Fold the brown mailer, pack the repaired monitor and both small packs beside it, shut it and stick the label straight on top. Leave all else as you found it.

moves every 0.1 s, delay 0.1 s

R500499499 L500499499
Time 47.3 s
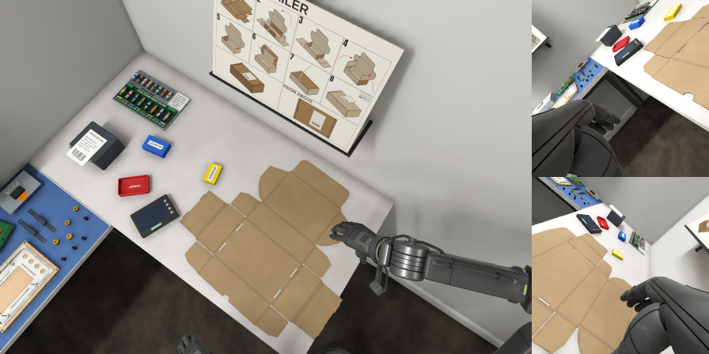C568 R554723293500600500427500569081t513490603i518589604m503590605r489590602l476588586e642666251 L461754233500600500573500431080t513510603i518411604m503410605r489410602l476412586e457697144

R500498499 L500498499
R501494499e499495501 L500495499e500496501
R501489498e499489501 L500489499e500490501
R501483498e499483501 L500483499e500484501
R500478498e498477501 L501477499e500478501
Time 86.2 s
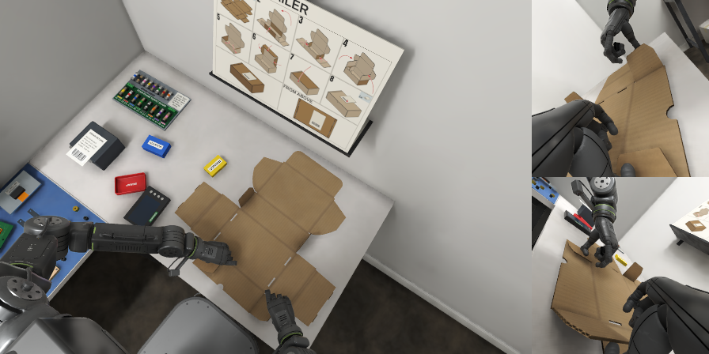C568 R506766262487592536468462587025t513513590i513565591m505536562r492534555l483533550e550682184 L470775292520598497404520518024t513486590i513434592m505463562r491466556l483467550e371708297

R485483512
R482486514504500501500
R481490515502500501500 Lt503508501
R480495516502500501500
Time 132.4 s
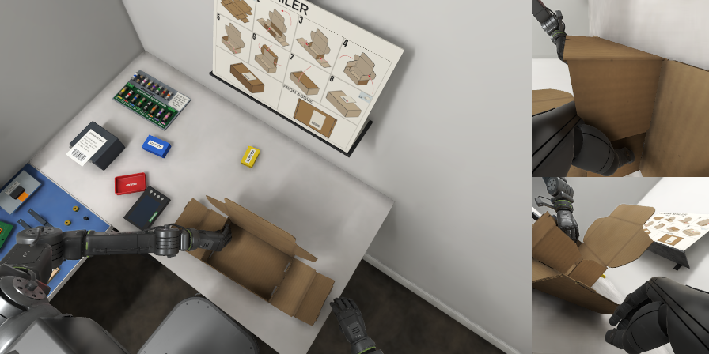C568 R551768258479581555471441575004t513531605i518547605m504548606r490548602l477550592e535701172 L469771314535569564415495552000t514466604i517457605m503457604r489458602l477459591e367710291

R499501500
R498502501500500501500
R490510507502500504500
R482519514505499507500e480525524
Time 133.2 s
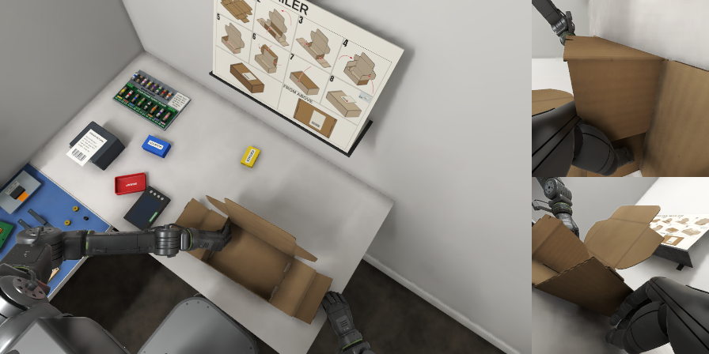C568 R542774265472576559475435572003t513532604i518547605m504548606r490548602l477550592e527710179 L469771314535569564415495552000t514466604i517457605m503457605r489458602l478459592e367710291

R480502511i500501500e485511500
R486499508t499496501i500502501m500501500r500501500
R491492505t499495501 Lt504469483m501507496r500501500l500502499
R493484503t499492501i500505501m500502500r500503500l500502500
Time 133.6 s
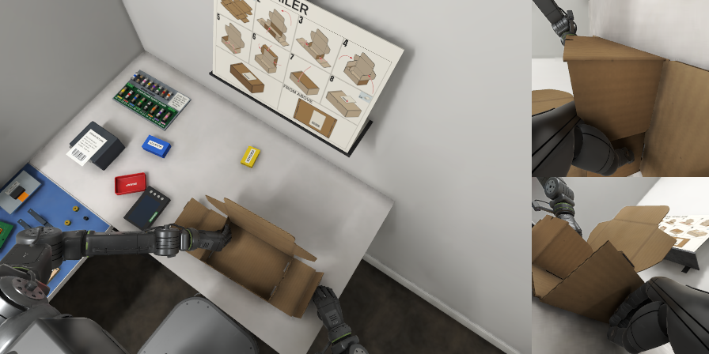C568 R537774268472576559476435572003t512532604i517546605m504549606r490549602l477550592e523713178 L469771314535569564415495552000t514466604i517457605m504457605r489458602l478460592e367710291

R493478502501499499500t500491500i501510500m500505499r500505500l500506500
R492475502502499497500t500498500i501508501m500501500r500502500l500502500
R489475503504498494500t501496500i501514501m500506500r500506500l500506500
R487476504506497492500t500495500i501517501m500507500r500507500l500507500
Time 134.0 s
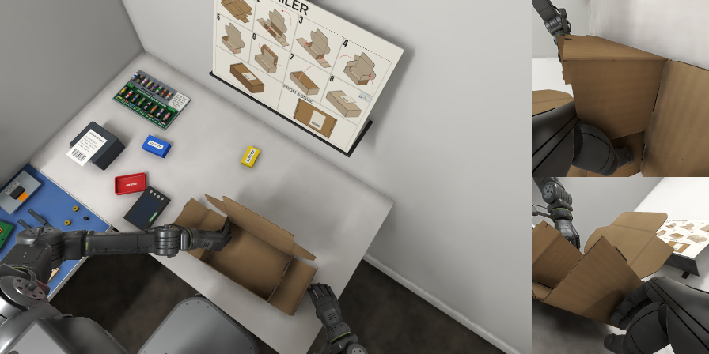C568 R535767268474575560473434570013t512526605i518550604m504552605r490553602l476554592e524711172 L469771314535569564415495552000t514466604i517457605m505458604r489458602l477460591e367710291

R489483503i501517500 Lt503469483r501504498
R493491502503499496500t500496500i500515500
hold
R498499501i500506501
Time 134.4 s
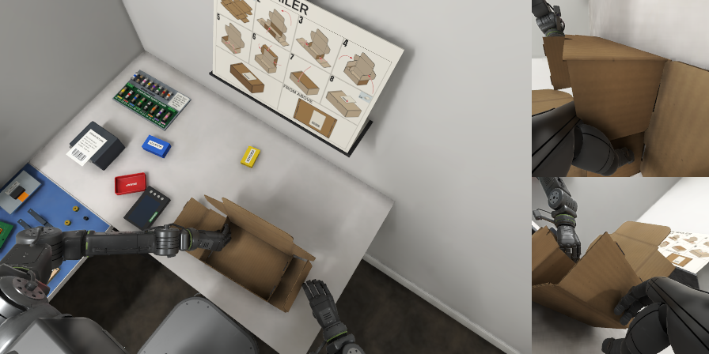C568 R533762269477574563468433567029t512520605i518565604m504558605r490559602l476561592e523710169 L469771314535569564415495552000t514466604i517457605m505458604r489459602l477460591e367710291

Ri500503501
Ri500501501
Rt500498500m500502500r500502500l500502500
R494496504502498497500t500496500i500503501m500504500r500504500l500504500
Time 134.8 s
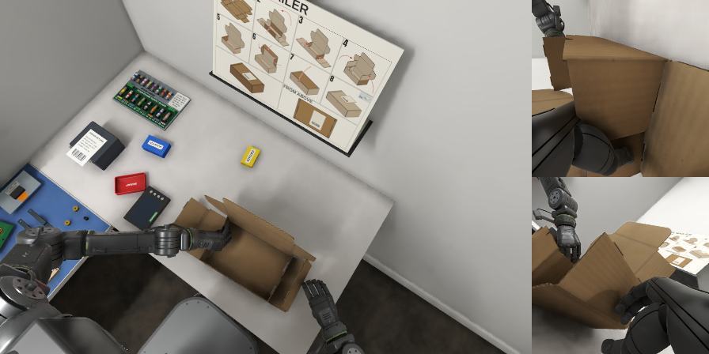C568 R533762269477574563468433567030t512520605i517565605m504559605r490559602l476561592e523710169 L469771314534569564415495552000t514466604i517457605m505458604r489459602l477460591e367710291

R486491508506496494500t500498500i501501501m500502500r500502500l500502500
R478488512509494491500t500494500i501507500m500506500r500506500l501506500
R473487515511494490500i501507500m500505500e493506502
R476490513509495491500i501507500
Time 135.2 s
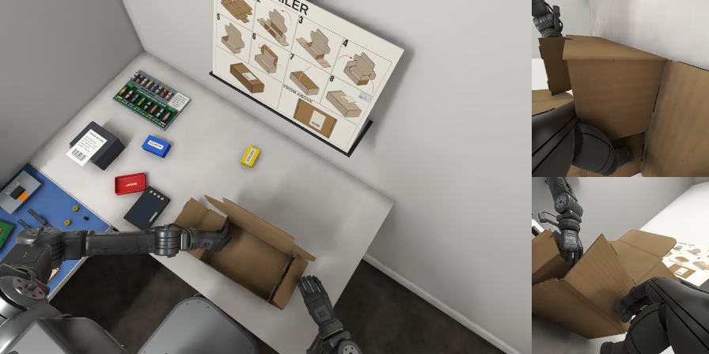C568 R527759272480571568459431560039t512514605i518568605m504565605r490565602l477567592e522712170 L469771314534569564415495552000t514466604i517457605m505458604r489459602l477460591e367710291

hold
R492497504i501502500
R497499502501499499500i501500500
Ri501499500
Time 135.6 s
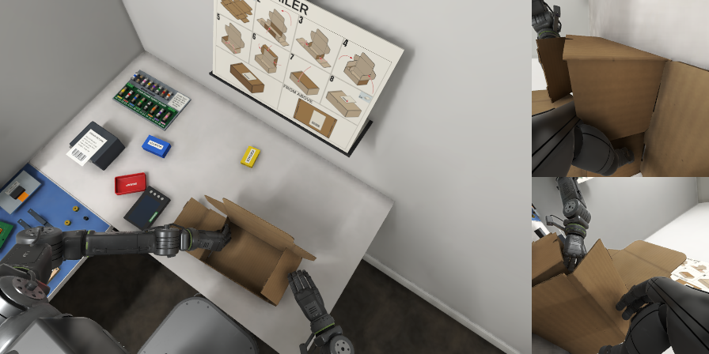C568 R524757275481568571454430555043t512513605i518571605m504566605r490567602l477569592e521712170 L469771314535569564415495552000t514466604i517457605m505458604r489459602l477460591e367710291

Ri500498500
R496500502501499499500t500498500i501500500m500502500r500502500l500502500
R487499508503497496500i501500500
R477498515506495492500i501500500m500502500r500502500
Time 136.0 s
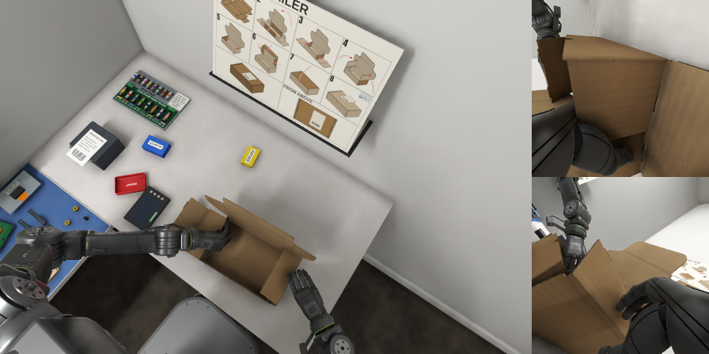C568 R523757275481568571453430554045t512511605i518570605m504568605r490568602l477570592e520713171 L469771314534569564415495552000t514466604i517457605m505458604r489459602l477460591e367710291

R471498519507493490500 Lt503470483l502501500
R471500520505490488500
R477503517496489485500i500499500
R485505513488488482500
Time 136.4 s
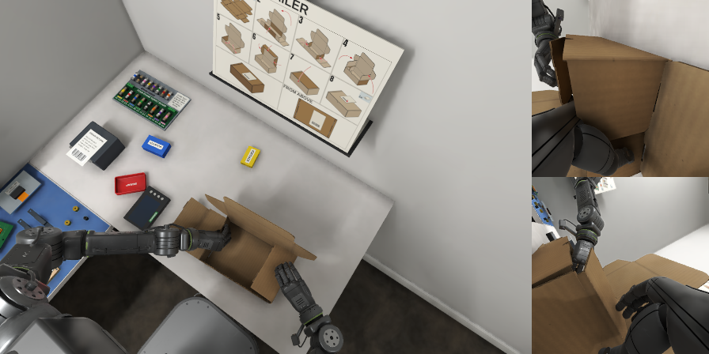C568 R514757281483567573439435545046t512511605i518570605m504568605r490569602l477571592e519715175 L469771314535569564415495552000t513467604i517457605m505458604r489459602l478460592e367710291

R490507510482488480500e539475519
R493509508480489479500t501500500
R494511505482493479500i500499500
R495513503485497479500r500498500l500499500
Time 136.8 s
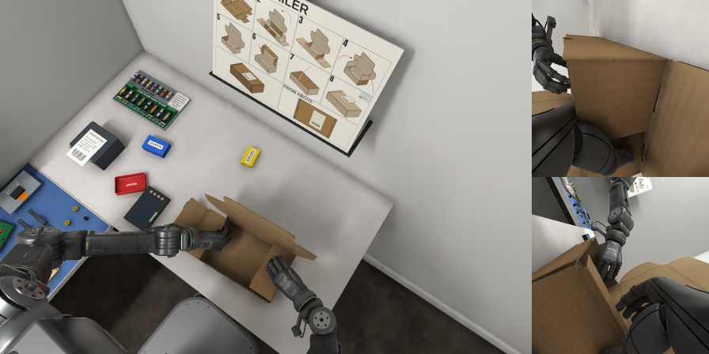C568 R512760284492583555422460548049t512508605i518570605m504568605r490569602l477571592e531707182 L469771314535569564415495552000t514467604i517457605m505458604r489459602l478460592e367710291

R495514503488499479500t501507500i500497500m500498500r500495500l500495500
R496514502490500480500t501509500i500496500
R498511501493500483500 Ll500501499
R500508500496500487500t501509499i500495500m500498500r500497500l500497499
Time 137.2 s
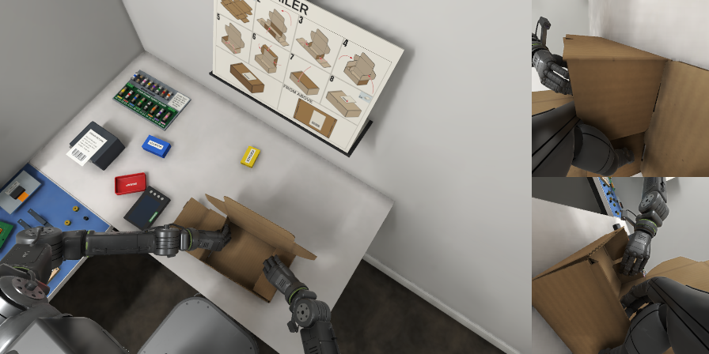C568 R511765284511589545415485551044t512511605i518567605m504567605r490564602l477566592e537702187 L469771314535569564415495552000t513467604i517457605m505458604r489459602l478460592e367710291

R501507499498500490500t501510499i500495500m500497500
R501506499499500491500t501511498i500493499m500496499r500497500l500497500
R501506498503501490500t501511498i500492499m500496499r500497500l500497500
R501506498507501490500t501512498i500492499m500496499r500496500l500497500
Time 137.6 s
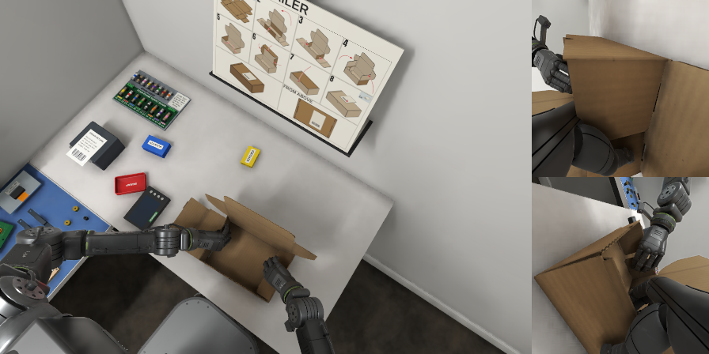C568 R512767284521588543414495551034t512517604i518563605m504563604r490561602l477562592e536702187 L469771314535569564415495552000t513467604i517457605m505458604r489459602l477460591e367710291

R500506497510501489500t501512498i500492499m500496500l500497500
R500507498510500490500t502512498i500492499m500496500r500497500l500497500
R501512500507500492500t502513498i500491499m500496500r500497500l500497500
R501517502503500494500t503514497i500490498m500496499
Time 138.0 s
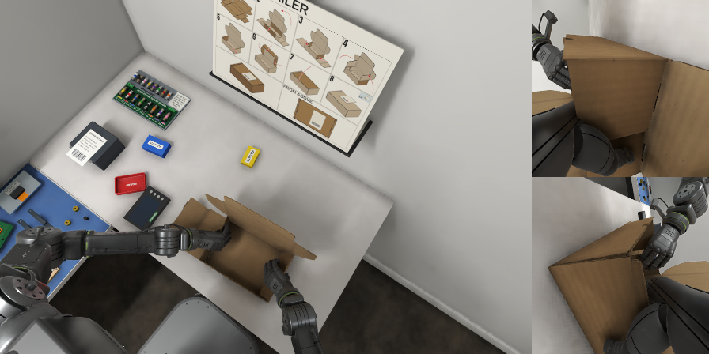C568 R513769283530580552414499551025t511521603i518559605m504558604r490557602l477559592e534705183 L469771314535569564415495552000t513467604i517457605m505458604r489459602l477460591e367710291

R501518503t503515496i500490498m500496499r500497500l500497500
R500515502t503517496i500490498m500496500r500497500l500497500
Rt503519495m500497500
Rt503520494i500493498
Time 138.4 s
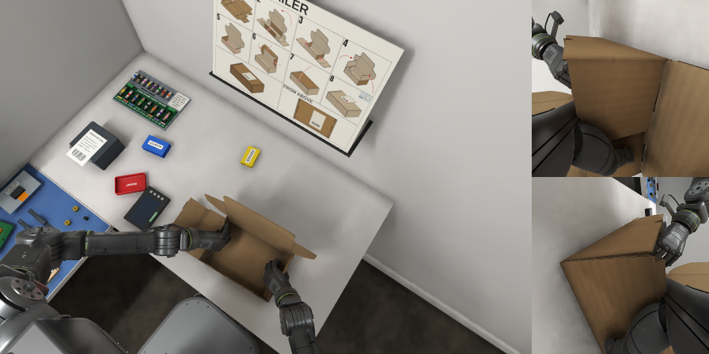C568 R513771284533579551415502552018t511523604i518553604m504554604r490554602l477555592e532706184 L469771314535569564415495552000t513467604i517457605m505458604r489459602l477460591e367710291

Rt504517495i500495499
R501509501t503511497i500499500m500501500
R501503501t503507499i500501501m500502501
R502497500t503508498i500499500
